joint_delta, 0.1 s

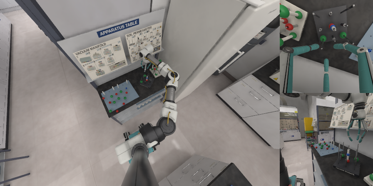R joints 87 47 -84 64 87 -88 -69, 703 -440 202, 7 4 -100, 5 100 4, 50, tips 0 -32 200, 27 16 199, -28 16 199. Torso joints 456. Base. Camera 37 -38 1110, 39 -19 -90, -45 -89 0

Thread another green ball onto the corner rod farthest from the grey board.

R510516507614501459612501t500500500i501500500m500500500 B500500500
